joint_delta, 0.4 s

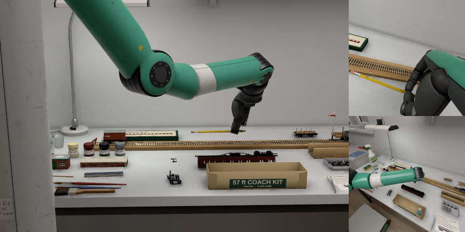R joints 52 31 61 33 -69 -39, 602 -455 84, 8 21 -97, 96 -27 2, 0, tips 24 46 132, 28 67 135, 9 54 85. Camera -833 -239 480, 97 -2 -23, -2 -100 -1

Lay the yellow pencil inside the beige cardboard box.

R567416680506436402500t500501499i500498499m500500499
